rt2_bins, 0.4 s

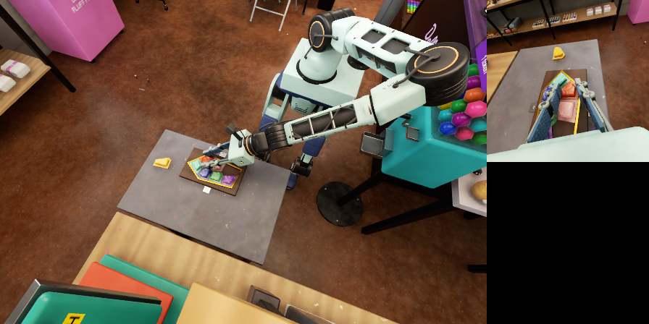R 478 -222 44, 27 -74 -62, -94 -34 0, 35. Base. Camera 757 26 745, -41 -17 -90, -42 91 2

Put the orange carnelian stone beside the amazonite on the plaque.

0 128 128 128 128 128 129 163 128 128 128
